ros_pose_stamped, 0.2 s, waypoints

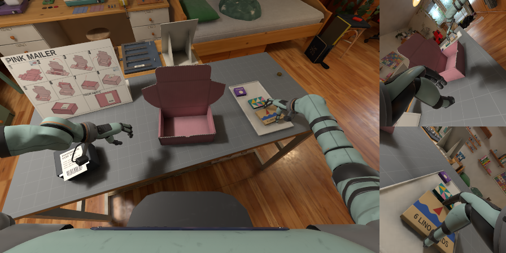R 551 -402 23, 5 1 -100, 93 36 5, 81, tips 12 -9 104, 18 84 106, 3 98 102. L 349 241 127, 11 -14 -98, -63 75 -18, 30, tips 13 -18 105, 18 -60 105, 4 -60 105. Base. Head 0 55. Camera 79 2 626, 55 0 -84, 0 -100 0
right_pose: {position: {x: 0.5505, y: -0.4016, z: 0.0235}, orientation: {x: 0.564, y: 0.825, z: 0.018, w: 0.019}}
right_gripper: {position: 0.0806}
right_thumb: {thumb_x: 0.0124, thumb_y: -0.0087, thumb_z: 0.1038}
right_index: {index_x: 0.0179, index_y: 0.0843, index_z: 0.1057}
right_middle: {middle_x: 0.0030, middle_y: 0.0977, middle_z: 0.1018}
left_pose: {position: {x: 0.3495, y: 0.2414, z: 0.1270}, orientation: {x: -0.342, y: 0.936, z: -0.084, w: 0.030}}
left_gripper: {position: 0.0298}
left_thumb: {thumb_x: 0.0130, thumb_y: -0.0179, thumb_z: 0.1047}
left_index: {index_x: 0.0176, index_y: -0.0603, index_z: 0.1051}
left_middle: {middle_x: 0.0037, middle_y: -0.0603, middle_z: 0.1049}
base: {forward: 0.0000, left: 0.0000, turn_left: 0.000}
head: {pan: 0.002, tilt: 0.959}

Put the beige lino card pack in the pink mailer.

right_pose: {position: {x: 0.5486, y: -0.4020, z: 0.0193}, orientation: {x: 0.563, y: 0.826, z: 0.007, w: 0.008}}
right_gripper: {position: 0.0718}
right_thumb: {thumb_x: 0.0124, thumb_y: -0.0027, thumb_z: 0.1058}
right_index: {index_x: 0.0179, index_y: 0.0793, index_z: 0.1067}
right_middle: {middle_x: 0.0030, middle_y: 0.0927, middle_z: 0.1038}
left_pose: {position: {x: 0.3506, y: 0.2407, z: 0.1267}, orientation: {x: -0.342, y: 0.936, z: -0.083, w: 0.029}}
left_gripper: {position: 0.0302}
left_thumb: {thumb_x: 0.0128, thumb_y: -0.0181, thumb_z: 0.1047}
left_index: {index_x: 0.0175, index_y: -0.0604, index_z: 0.1051}
left_middle: {middle_x: 0.0037, middle_y: -0.0599, middle_z: 0.1049}
